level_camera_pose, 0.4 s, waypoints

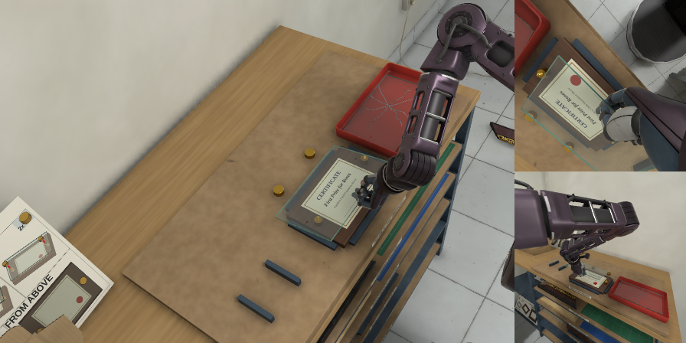R 71 964 724, -78 33 53, 27 94 -18, 0, tips 20 62 85, 20 72 105, 6 72 106, -8 34 56, -18 33 51. Base. Camera 1089, -12 77 63, 99 15 0
R518741431422533553527594482000t500500500i500500500m500500500r500500500l500500500 B500500500

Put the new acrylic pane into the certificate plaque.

R524744439422533554527595482000t501508490i499492500m500494500
